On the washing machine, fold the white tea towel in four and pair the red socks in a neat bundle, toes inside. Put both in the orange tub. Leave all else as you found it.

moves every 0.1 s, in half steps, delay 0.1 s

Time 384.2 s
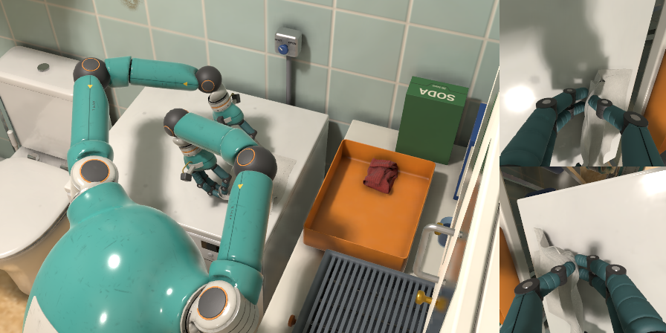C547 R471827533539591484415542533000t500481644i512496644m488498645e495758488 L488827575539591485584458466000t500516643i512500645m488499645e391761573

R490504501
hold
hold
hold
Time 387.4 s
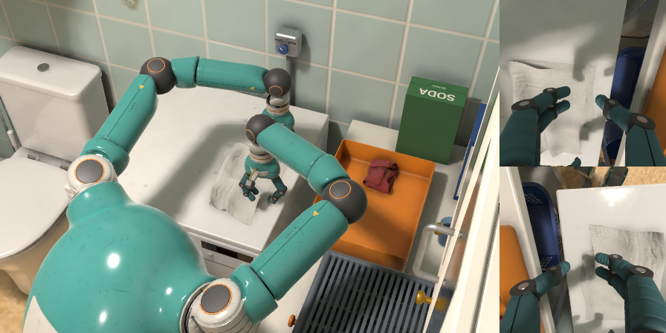C547 R503819521501600500407501538036t500473645i512526647m488526647e545754460 L513819563500600500593500463036t500528646i512474646m488474646e439756567

R483520515517498541500 L494534500
R481526517522498553500 L492542501
R481524517522500551500e541568459 L494538500
R485524513515500535500e526550472 L494534500e498510502
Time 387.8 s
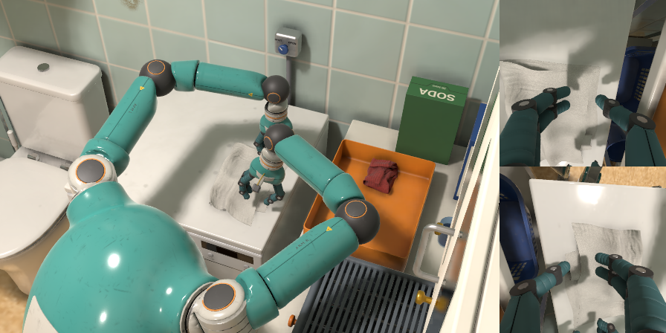C547 R499824525468594513413465535036t500473645i512526647m488526647e553767452 L512827563501600500593500463036t500528646i512474646m488474646e438760568

R490524507507500518500 L496528500
R494524504 L498522500500500500500
R496526500 L498526500
R498516500 L500516500
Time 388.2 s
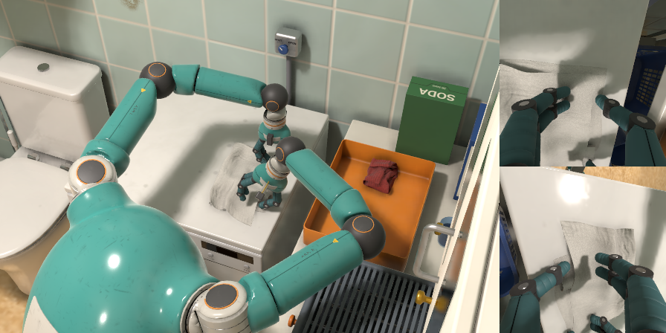C547 R497829526461591516416458533035t500473645i512526647m488526647e555773451 L511832563500600500593500463036t500528646i512474646m488474646e438762568

hold
Rt500498501 Li500500501m500500501
hold
R500506498
R497506488t500496502 Li500499501
R494504474
